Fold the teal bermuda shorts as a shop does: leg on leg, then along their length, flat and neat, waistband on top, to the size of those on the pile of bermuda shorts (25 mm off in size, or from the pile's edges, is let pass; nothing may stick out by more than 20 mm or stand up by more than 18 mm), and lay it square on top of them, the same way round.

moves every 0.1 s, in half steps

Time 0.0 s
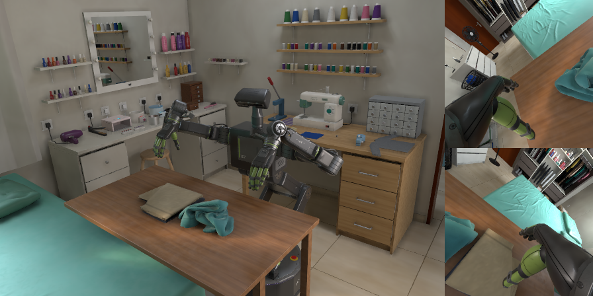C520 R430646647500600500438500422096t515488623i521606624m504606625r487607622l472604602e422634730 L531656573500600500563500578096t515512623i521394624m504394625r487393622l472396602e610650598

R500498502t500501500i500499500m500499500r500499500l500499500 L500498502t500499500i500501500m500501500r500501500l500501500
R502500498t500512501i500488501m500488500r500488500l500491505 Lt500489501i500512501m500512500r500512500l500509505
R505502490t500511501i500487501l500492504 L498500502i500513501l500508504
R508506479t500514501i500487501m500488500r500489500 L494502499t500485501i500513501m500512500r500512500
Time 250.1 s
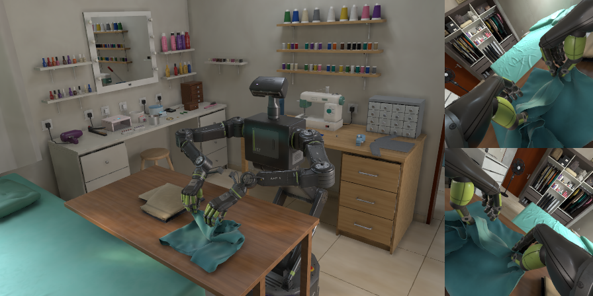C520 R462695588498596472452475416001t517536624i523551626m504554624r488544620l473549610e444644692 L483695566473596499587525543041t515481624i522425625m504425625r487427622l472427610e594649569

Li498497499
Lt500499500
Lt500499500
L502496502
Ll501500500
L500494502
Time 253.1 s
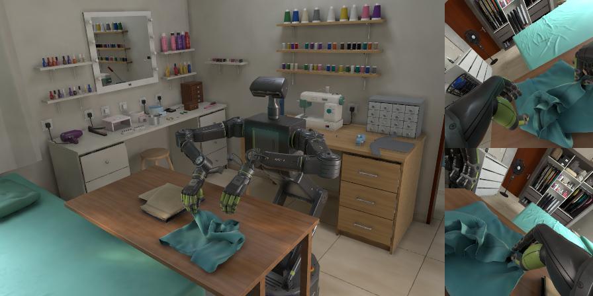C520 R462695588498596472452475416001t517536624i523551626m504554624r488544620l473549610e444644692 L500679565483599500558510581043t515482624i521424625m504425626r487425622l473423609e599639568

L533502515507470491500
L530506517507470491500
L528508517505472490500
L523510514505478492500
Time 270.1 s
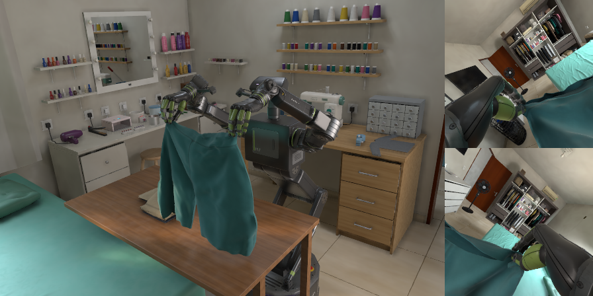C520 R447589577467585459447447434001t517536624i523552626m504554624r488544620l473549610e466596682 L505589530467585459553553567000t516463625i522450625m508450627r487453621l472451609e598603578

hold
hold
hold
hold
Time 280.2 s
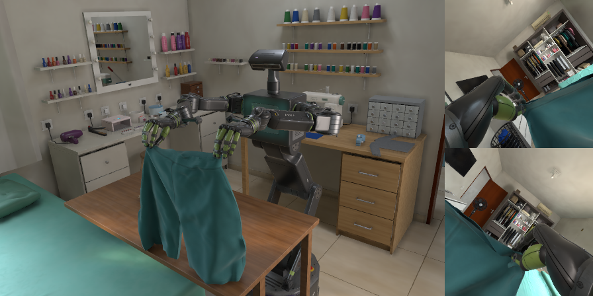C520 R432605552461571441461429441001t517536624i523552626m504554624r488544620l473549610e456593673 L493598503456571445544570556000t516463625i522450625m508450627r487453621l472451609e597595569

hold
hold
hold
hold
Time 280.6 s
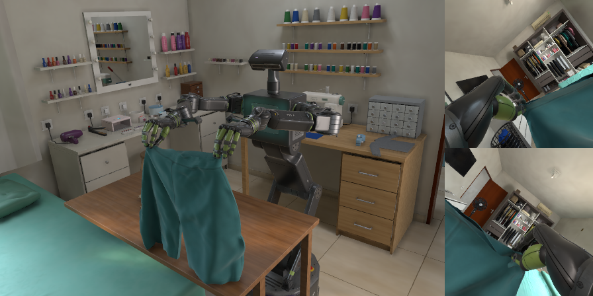C520 R432605552461571441461429441001t517536624i523552626m504554624r488544620l473549610e456593673 L492598503456571445544570556000t516463625i522450625m508450627r487453621l472451609e597595569

hold
hold
hold
hold
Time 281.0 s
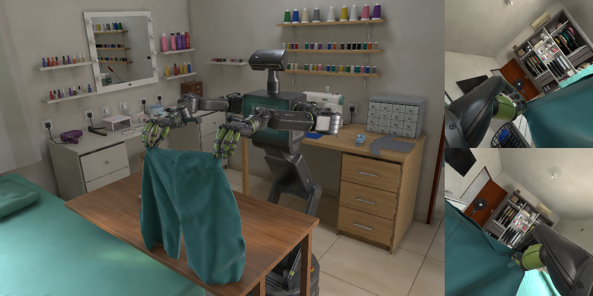C520 R432605552461571441461429441001t517536624i523552626m504554624r488544620l473549610e456593673 L492598503456571445544570556000t516463625i522450625m508450627r487453621l472451609e597595569

hold
hold
hold
hold
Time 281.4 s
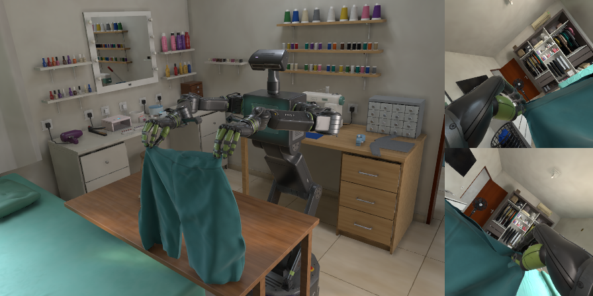C520 R432605552461571441461429441001t517536624i523552626m504554624r488544620l473549610e456593673 L492598503456571445544570556000t516463625i522450625m508450627r487453621l472451609e597595569

hold
hold
hold
hold
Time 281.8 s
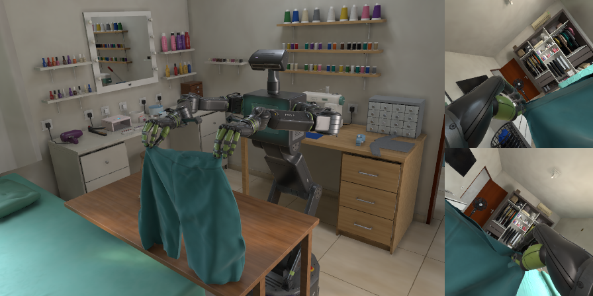C520 R432605552461571441461429441001t517536624i523552626m504554624r488544620l473549610e456593673 L492598503456571445544570556000t516463625i522450625m508450627r487453621l472451609e597595569

hold
hold
hold
hold
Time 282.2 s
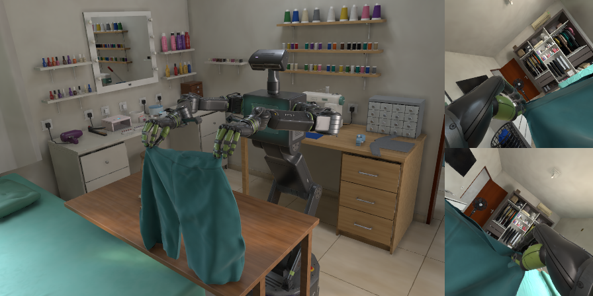C520 R432605552461571441461429441001t517536624i523552626m504554624r488544620l473549610e456593673 L493598503456571445544570556000t516463625i522450625m508450627r487453621l472451609e597595569

hold
hold
R503500508 L503498506
R505504511502500500500 L507502511
R508508517504500498500 L510508517
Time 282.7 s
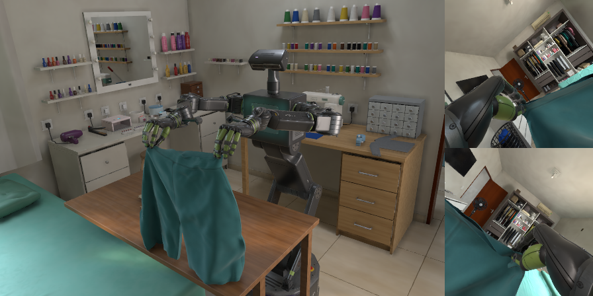C520 R432605553461571441461430441001t517536624i523552626m504554624r488544620l473549610e456593673 L493599504456571445544570556000t516463625i522450625m508450627r487453621l472451609e598596569

R514510521506500497500 L514512521500500498500
R520516526507502495500 L520516526502500498500
R521522530509502493500 L523522530502500496500
R523526532511502493500 L527526535502500496500
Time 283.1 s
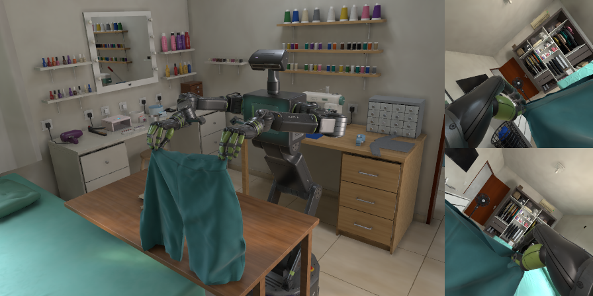C520 R436610557464576445458434438001t517536624i523552626m504554624r488544620l473549610e454593676 L497603509457572446545569556000t516463625i522450625m508450627r487453621l472451609e603598569

R525526533511502493500 L526528537504500496500
R525530533509500493500 L527530535
R525532533509500493500 L525532535504500496500e528504503
R523534532509500495500 L525534535504500496500e526504503
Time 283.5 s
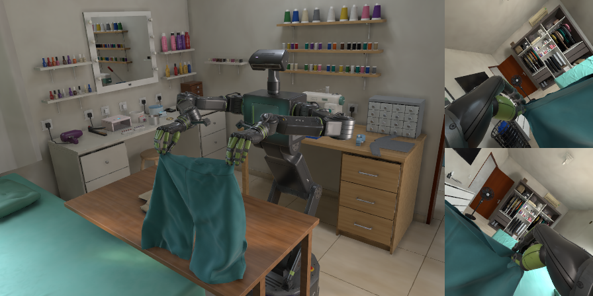C520 R441617564467581451454441433001t517536624i523552626m504554624r488544620l473549610e451593680 L502610516458575448546567558000t516463625i522450625m508450627r487453621l472451609e610600569

R523532532509500495500 L525532535504500496500
R523534532509500495500 L525536533505500494500
R523538532509500495500 L525536533505500494500
R523538532507500495500 L525538533505500494500
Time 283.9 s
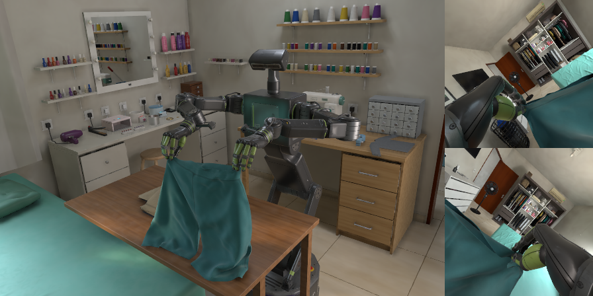C520 R446625570470585456452447430001t517536624i523552626m504554624r488544620l473549610e449595683 L508618523460577451548563561000t516463625i522450625m508450627r487453621l472451609e616602570

R523536530507500495500 L525538533504500496500
R523538530509500495500 L523538532504500496500
R523538530509500495500 L523540532507500495500
R523540530507500495500 L523540532507500495500
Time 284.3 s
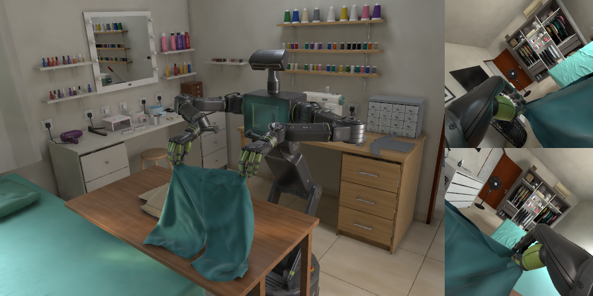C520 R451634576473588461450453427001t517536624i523551626m504554624r488544620l473549610e447597686 L513627529463580454550559563000t516463625i522450625m508450627r487453621l472451609e621606571

R523540530507500495500 L525542533504500496500
R521540530509500495500 L523540530504500496500
R521540532509500495500 L523542530505500494500
R523540532507500495500 L523542532505500494500e516504504
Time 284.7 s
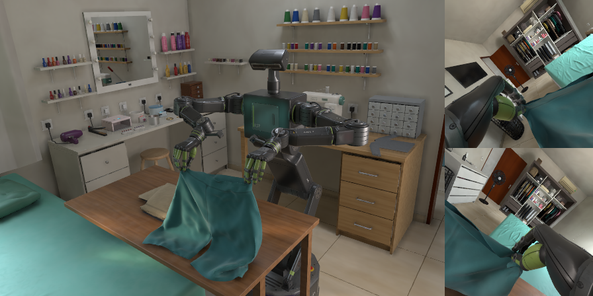C520 R456643583477591466448459425001t517536624i523551626m504554624r488544620l473549610e446600688 L518637535465583457552556565000t516463625i522450625m508450627r487453621l472451609e626609573

R523540530507500495500 L525542533504500496500
R523540530509500495500 L523538532504500496500
R523540530509500495500 L525540531505500494500
R521538530507500495500 L525540531505500494500
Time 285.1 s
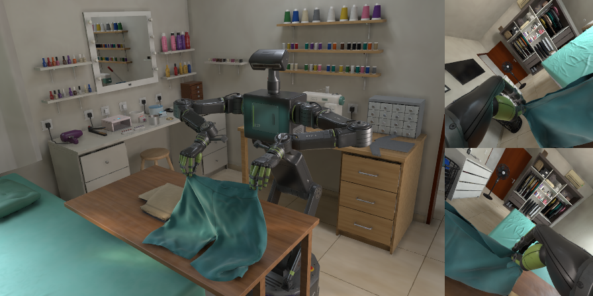C520 R461652589480594471447465423001t517536624i523551626m504554624r488544620l473549610e445604689 L523646542468586459553552567000t516463625i522450625m508450627r487453621l472451609e630610574

R521538530507500495500 L525542533504500496500
R523540532509500495500 L523540534504500496500
R523538530509500495500 L523538532505500494500
R523538530507500495500 L525538531507500495500
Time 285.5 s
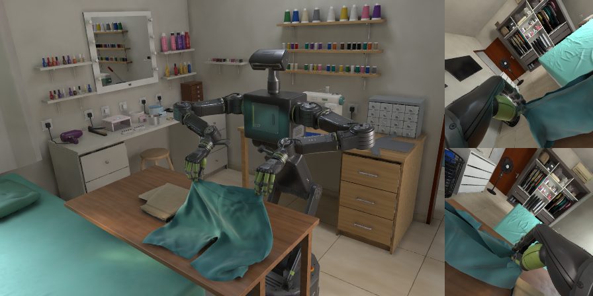C520 R466661595484596476446471421001t517536624i523551626m504554624r488544620l473549610e445607690 L529655548470588463555548569000t516463625i522450625m508450627r487453621l472451609e633613576

R525538533507500495500 L525540533507500495500
R523538532504500496500 L525538533505500494500
R523538530504500496500 L525538533505500494500
R523538532506500497500 L525538533506500497500
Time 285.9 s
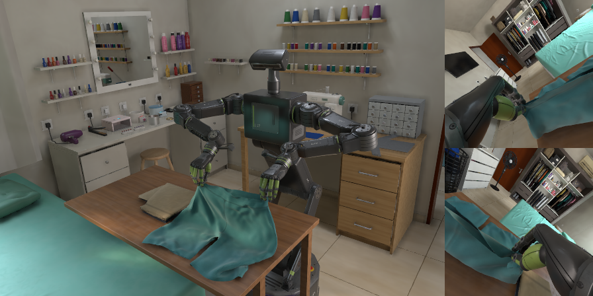C520 R471669601487597479445475420001t517536624i523551626m504554624r488544620l473549610e444611691 L533663554473590466556543571000t516463625i522450625m508450627r487453621l472451609e636615577

R523538532506500497500 L525540533506500497500
R525538531504500496500 L525540533505500494500
R523538530504500496500 L525538533505500494500
R523538532504500496500 L525538535507500495500e506502503
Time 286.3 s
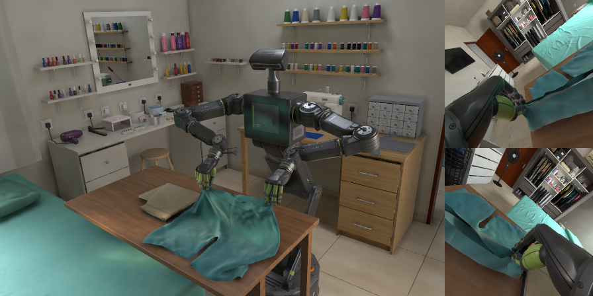C520 R477678608489598484444480419001t517536624i523551626m504554624r488544620l473549610e445616691 L539673562476592470557538573000t516463625i522450625m508450627r487453621l472451609e638617579

R523538532506500497500 L525538535507500495500
R525538533506500497500 L525536533505500494500
R525536533504500496500 L525538533505502494500
R525536533504500496500 L525538533506500497500
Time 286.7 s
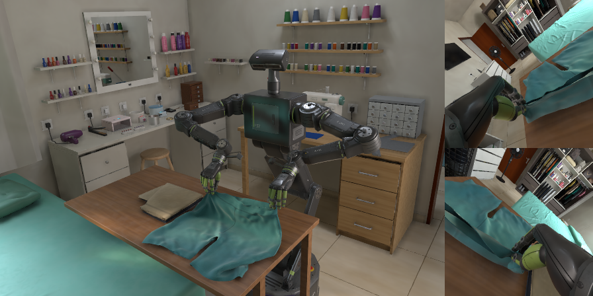C520 R482687615492599487444485419001t517536624i523551626m504554624r488544620l473549610e445621692 L545682569480594474559533574000t516463625i522450625m508450627r487453621l472451609e640618580

R525534533506500497500 L527536533506500497500
R523532532506500497500 L527534535505500494500
R525532531504500496500 L527534535505500494500
R525532533504500496500 L525534535505500494500
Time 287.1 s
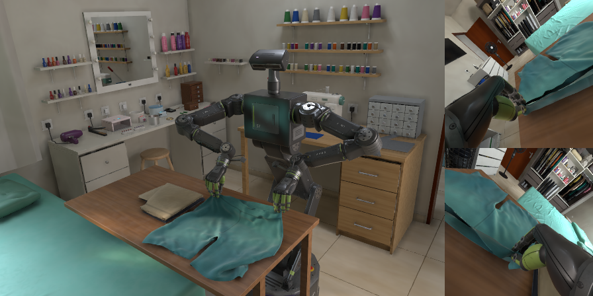C520 R487694621494599491444490418001t516536624i523551626m504554624r488544620l473549610e446626692 L551690576483596478560528575000t516463625i522450625m508450627r487453621l472451609e641621581

R525530533505500494500 L527534533505500494500
R525528533507500495500 L527534535507500495500
R525528533507500495500 L527532535507500495500
R525526533506500497500 L527530535507500495500
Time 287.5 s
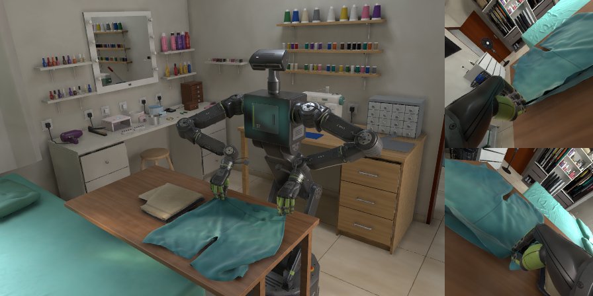C520 R493701628498600496443495418001t516536624i523551626m504554624r488544620l473549610e447631693 L556698583486598483561522576000t516463625i522450625m508450627r487453621l472451609e642623582

R525524533506500497500 L527530535507500495500
R525524533507500495500 L528530537507500495500e500504500
R525524535507500495500 L528528537505500494500
R525522533507500495500 L525526535505500494500
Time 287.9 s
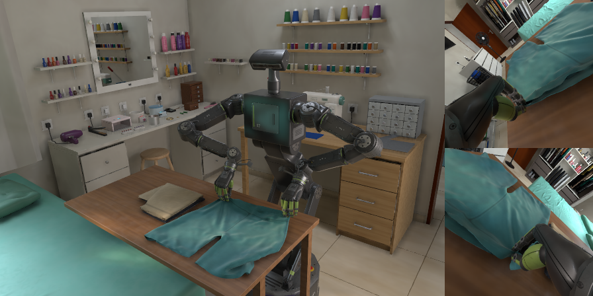C520 R498707635501600500443501418001t516536624i523551626m504554624r488544620l473549610e448635693 L562704591490599487561516577000t516463625i522450625m508450627r487453621l472451609e642625583

R523520530506500497500 L525526533507500495500
R520514526504500496500 L521520528
R516510522504500496500 L518514522504500496500
R510508517 L512510517
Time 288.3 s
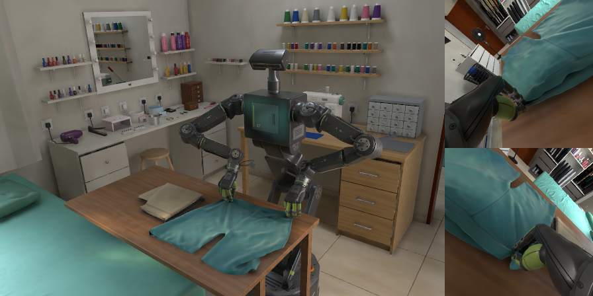C520 R502710640504600504443505418001t516536624i523551626m504554624r488544620l473549610e450638694 L567709596492599490562512578000t516463625i522450625m508450627r487453621l472451609e642627583

R507504511502500498500 L509506513
R503502506
hold
L500498502
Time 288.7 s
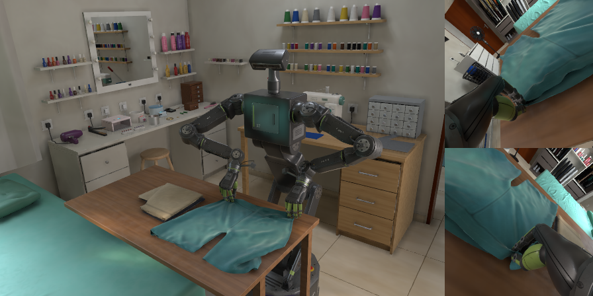C520 R503711642505600505443507418001t516536624i523551626m504554624r488544620l473549610e450639694 L568710598493599492562511578000t516463625i522450625m508450627r487453621l472451609e642627584

hold
hold
hold
hold
L500498500
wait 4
Rt502525489i497484493m501497498r500503500l499502500 Lt503472488i498513495m497509495r500497501l499497501
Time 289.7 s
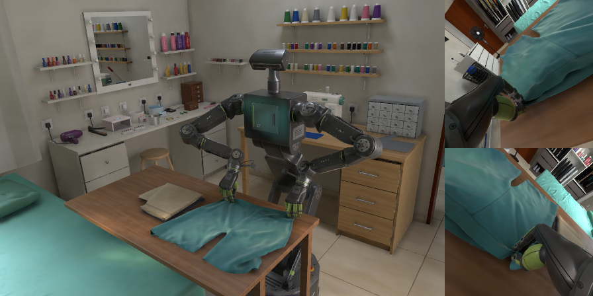C520 R503711641505600505443507418001t516536624i522551626m504554624r488544620l473549610e450639694 L568711598493599492562511578000t516463625i522450625m508450627r487453621l472451609e642627584

Rt500508496i499503500m500508501r499512502l497512501 Lt501491495i499497499m496496498r500490501l498488502
Rt499487500i499518501m500516501r498530503l498525501 Lt500513499i500479501m496478499r499474501l499476502
Rt500479500i501524499m500520501r499531502l500526500 Lt500522500i500475501m498477500r500471501l501475500
Rt500475501i500524498m500518501r500520500 Lt499526501i499478499m499482499r501481499
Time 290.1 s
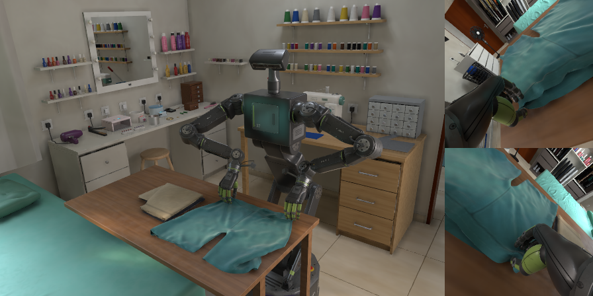C520 R503711642505600505443507418032t515523624i521570626m504571625r487573623l471574610e450639694 L568711598493599492562511578032t515476625i522430627m504430626r487426623l471427611e642627584

Rt500487500i500513498m500510500r501509498l502509499 Lt499514500i499488499m500489499r501491499l502492499
Rt500496500i500504499l501504499 Lt500504500l501495499
Ri500499500
Rr500501500 Lt500499500
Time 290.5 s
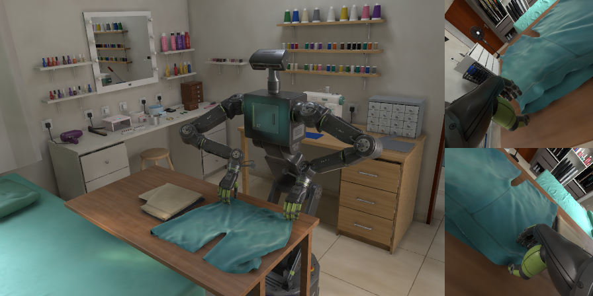C520 R503711642505600505443507418047t515515624i521578625m504578625r487578621l472580609e450639694 L568711597493599492562511578047t515485625i521422625m504422625r488422622l473420609e642627584

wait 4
R500496502
hold
R500496502 L502496502
hold
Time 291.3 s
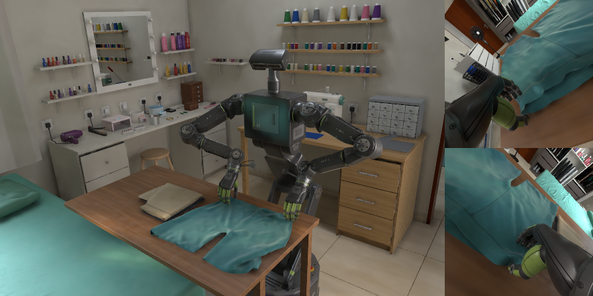C520 R503711641505600505443507418047t515515624i521578625m504578625r487578621l472580609e450639694 L568710597493599492562511578047t515484624i521422625m504422625r488422622l473420609e643627584

R502496502 L500496504
hold
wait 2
L500496502
hold
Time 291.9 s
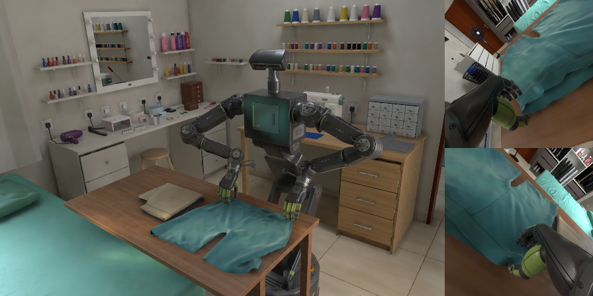C520 R503711641505600505443507418047t515515624i521578625m504578625r487578621l472580609e450639693 L568710598493599492562511578047t515484624i521422625m504422625r488422622l473420609e643627584

hold
hold
R500494502 L500494500502500500500
R500488502500498500500 L498490496
R500480502500496500500 L497484490502498498500
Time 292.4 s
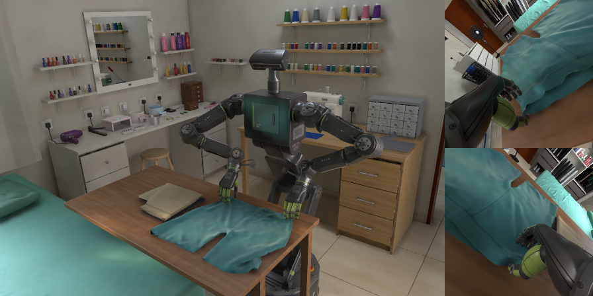C520 R503710641505600505443507418047t515515624i521578625m504578625r487578621l472580609e450638693 L568710597493599493562510578047t515484624i521422625m504422625r488422622l473420609e643626584

R498474502500496500500 L495478485504496498500
R496466500498494500500 L492472479508496501500
R498462498498492500500 L491468471508496501500
R498462496500490502500 L490466463508492501500
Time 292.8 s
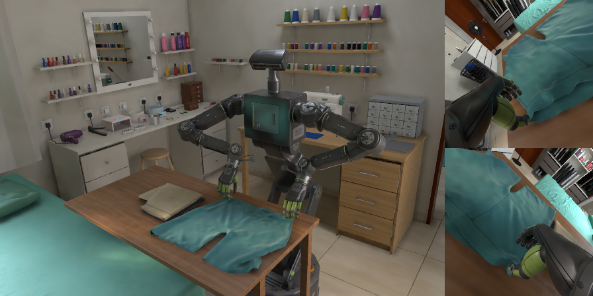C520 R503703641504600505447507415047t515515624i521578625m504578625r487578621l472580609e448634694 L567704592494600497559506580047t515484624i521422625m504422625r488422622l473420609e646621585

R501466494500488502500 L488466459506488501500
R499468490498484500500 L486468454502484502500
R501468486496482500500 L485468452500482502500
R502470482494480501500 L485470448500480502500
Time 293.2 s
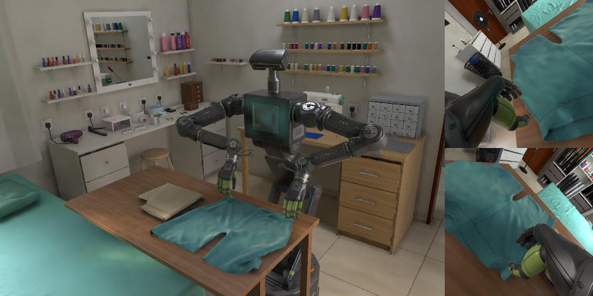C520 R503697638503600504457505410047t515515624i521578625m504578625r487578621l472580609e446628694 L564698582493600499550504586047t515484624i521422625m504422625r488422622l473420609e647618585

R504470478494478501500 L483470444498478502500
R505472472496478502500 L482470438498478502500
R507472467496480502500e498466484 L480472436498478502500
R510474461494480501500 L481474432498478502500e480494484
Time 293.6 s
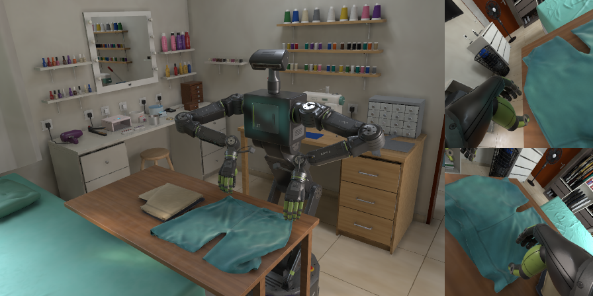C520 R504691632502600501472501404047t515515624i521578625m504578625r487578621l472580609e445622692 L560692568492600497535506593047t515484624i521422625m504422625r488422622l473420609e644617583

R510476459494478501500 L479474428498480504500e476492483
R511478455496478502500 L478474423498480502500
R513480453496480500500 L478474421498478502500
R513482449496480500500 L478476419498480502500
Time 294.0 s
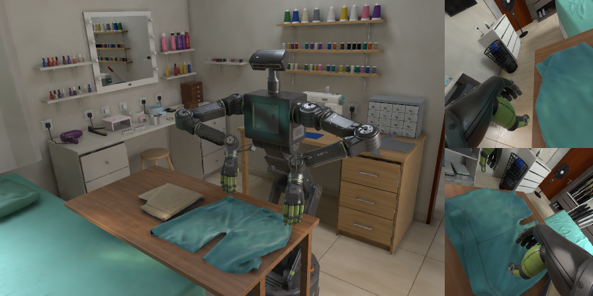C520 R507686621501600498487498401047t515515624i521578625m504578625r487578621l472580609e447616687 L556688551491599495520507598047t515484624i521422625m504422625r488422622l473420609e638616579

R513484451496482502500 L478480421498482502500
R512488457494484501500 L481484432498484502500
R510492465496486500500 L483486446498486502500
R507494475498490500500 L488488461498490502500
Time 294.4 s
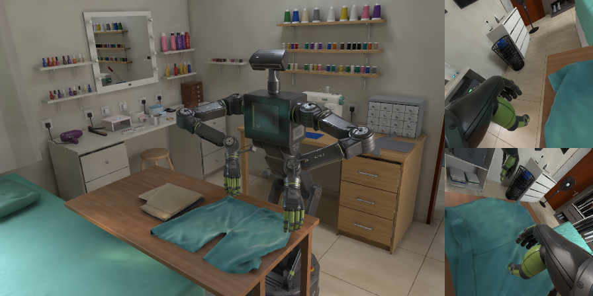C520 R509684611501600495500495400047t515515624i521578625m504578625r487578621l472580609e449614682 L552685535491599493508508599047t515484624i521422625m504422625r488422622l473420609e632617576

R504494484498494500500 L492492475498494502500
L497494490
hold
hold
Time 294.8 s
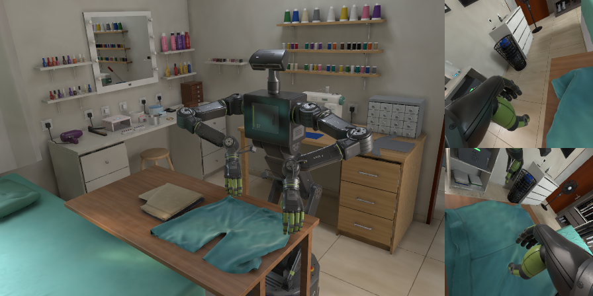C520 R510684609501600495503495400047t515515624i521578625m504578625r487578621l472580609e450613680 L551684532490599492506509599047t515484624i521422625m504422625r488422622l473420609e630617575

hold
hold
R500498502
Re500500498 Le496500498
L500496502
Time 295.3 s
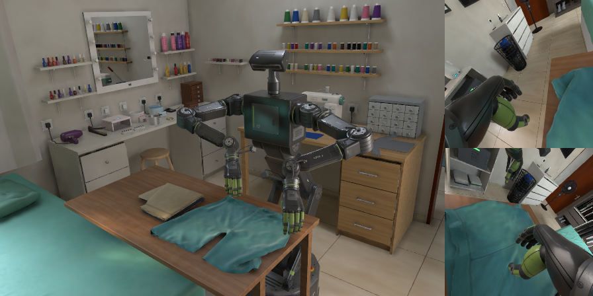C520 R510684609501600495503495400047t515515624i521578625m504578625r487578621l472580609e450613680 L550684532490599492506509599047t515484624i521422625m504422625r488422622l473420609e630617575

Re500506500 Le500514500
R500494502e500506500 Le502520500
Re500508500 Le502524500
Re500508502 L500494504e502526500
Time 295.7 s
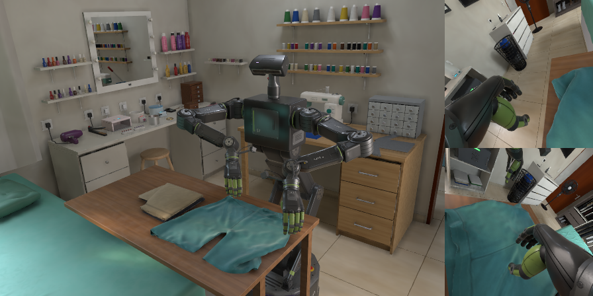C520 R510684609501600495503495400047t515515624i521578625m504578625r487578621l472580609e449615681 L551684531491599492505509599047t515484624i521422625m504422625r488422622l473420609e631620575

Re500508502 Le502526500
Re500512502 Le502530500
Re500510502 Le502530500
R500496502e500510504 Le502528500
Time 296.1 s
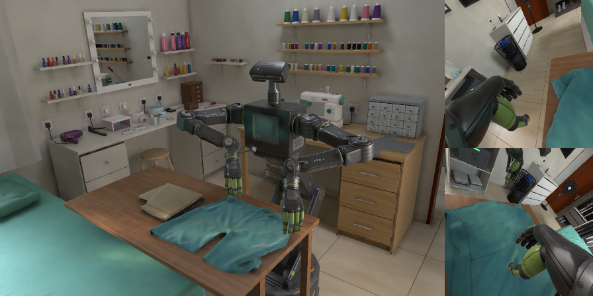C520 R510684609501600495503495400047t515515624i521578625m504578625r487578621l472580609e449617682 L550684532491599492505509599047t515484624i521422625m504422625r488422622l473420609e632626575

Re502512504 Le502528500
R502498504e502514504 Le502532500
Re502512504 L500496504e500532500
Re502512504 L500498504e500528500
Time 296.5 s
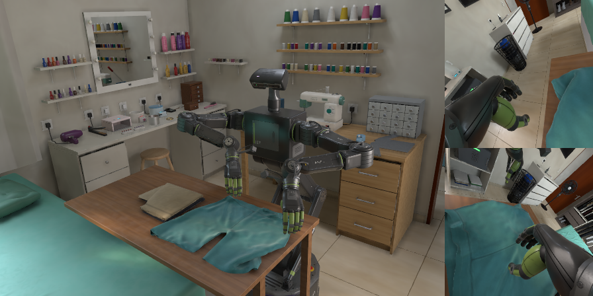C520 R510684609501600495503495400047t515515624i521578625m504578625r487578621l472580609e449620683 L550684532491599492505509599047t515484624i521422625m504422625r488422622l473420609e633633576

Re502512504 Le500526500
Re504512504 Le500524500
Re503514506 Le498526500
R500500502
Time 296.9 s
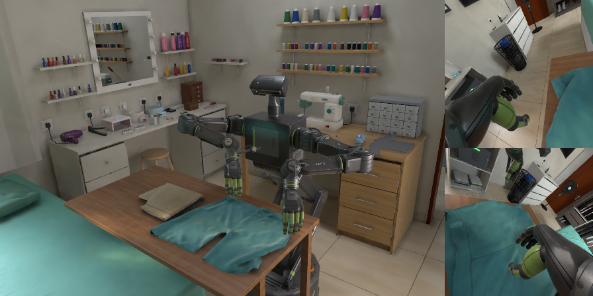C520 R510684609501600495503495400047t515515624i521578625m504578625r487578621l472580609e450622684 L551684532491599492505509599047t515484624i521422625m504422625r488422622l473420609e633638576

Re502508502 Le498516500
L498498502500500500500
L500502504
hold
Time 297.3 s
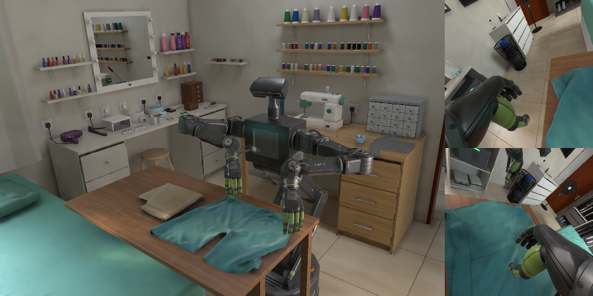C520 R510684609501600495502495400047t515515624i521578625m504578625r487578621l472580609e450623684 L550684532491599492505509599047t515484624i521422625m504422625r488422622l473420609e633640576

hold
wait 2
L500498502 B500500493
B500500477
B500500459
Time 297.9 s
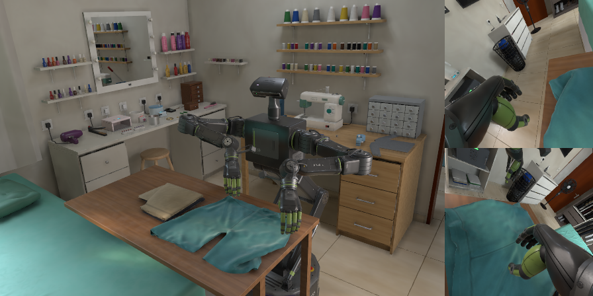C520 R508684610501600495500495400047t515515624i521578625m504578625r487578621l472580609e450623688 L546684532490599492508509599047t515484624i521422625m504422625r488422622l473420609e630640574

B500500449
B500500450
B500500461
B500500480
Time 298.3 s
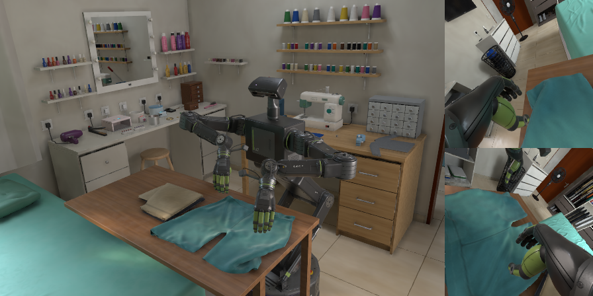C520 R497684619500600495486495401047t515515624i521578625m504578625r487578621l472580609e450623704 L524684536490599493522509597047t515484624i521422625m504422625r488422622l473420609e612640566

hold
hold
hold
hold
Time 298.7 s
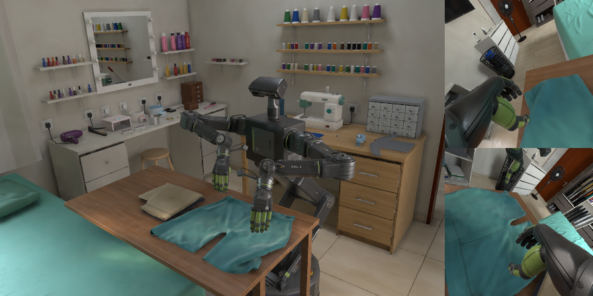C520 R497684620500600495485495401047t515515624i521578625m504578625r487578621l472580609e450623704 L523684536489599493523509597047t515484624i521422625m504422625r488422622l473420609e612640566

hold
R508498501500498500500t500502500i500499500r500497500l500497500 L500496500500498500500t500497500i500502500r500502500l500503500
R517498496500496500500t500512499i500495500m500497500 L502498496t501488498i500506499m500503499
R527498491498494500500t500505500i500498500m500499500 L501498492500494500500t500494500i500503500m500501500r500502500
